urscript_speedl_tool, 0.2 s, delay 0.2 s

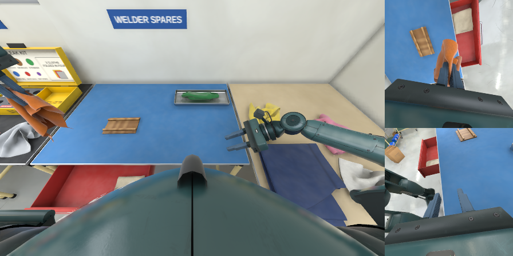R 144 427 265, -82 57 1, 1 -1 100, 41. L -451 220 274, 9 100 1, -44 5 -90, 7. Base. Head 0 52. Camera 1337, 0 78 62, 100 0 0

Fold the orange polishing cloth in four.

speedl(in_tool([0.000, 0.000, 0.000, 0.00, 0.00, 0.00]), a=5) # right
rq_move(160) # right
speedl(in_tool([0.172, -0.064, -0.077, 0.07, 0.11, -0.38]), a=5) # left
rq_move(242) # left
set_base([0.000, 0.000, 0.00])
set_head([0.00, 0.00])
